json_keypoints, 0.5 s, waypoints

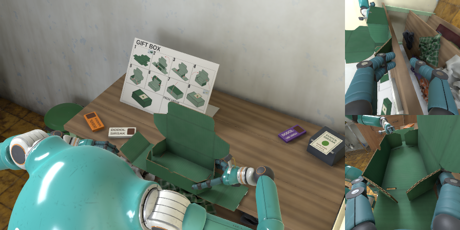R 465 -155 809, -7 91 -41, 99 2 -13, 126, tips 0 -83 141, 12 77 145, -12 78 145. L 399 228 755, 40 -86 -31, -12 28 -95, 30, tips 0 24 145, 12 -23 146, -12 -22 147. Base. Camera -532 -623 2032, 65 40 -65, 52 -85 0
{"right": {"points": [473.5, -263.8, 857.3, 392.2, -156.2, 817.9, 537.1, -152.8, 799.3], "thumb": [0.0, -83.0, 141.0], "index": [11.5, 77.1, 145.0], "middle": [-11.5, 78.1, 144.6]}, "left": {"points": [350.8, 331.2, 792.0, 396.2, 235.0, 731.1, 402.4, 220.8, 778.6], "thumb": [0.0, 24.3, 145.5], "index": [11.5, -23.2, 146.3], "middle": [-11.5, -22.5, 146.9]}, "base": [0.0, 0.0, 0.000]}

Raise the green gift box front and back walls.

{"right": {"points": [473.7, -262.4, 857.3, 392.4, -154.8, 817.9, 537.3, -151.4, 799.2], "thumb": [0.0, -84.2, 140.0], "index": [11.5, 78.3, 144.0], "middle": [-11.5, 80.1, 143.6]}, "left": {"points": [351.3, 306.2, 796.0, 396.2, 210.5, 734.0, 402.8, 195.9, 781.7], "thumb": [0.0, 24.2, 145.5], "index": [11.5, -23.8, 146.4], "middle": [-11.5, -22.3, 147.0]}}
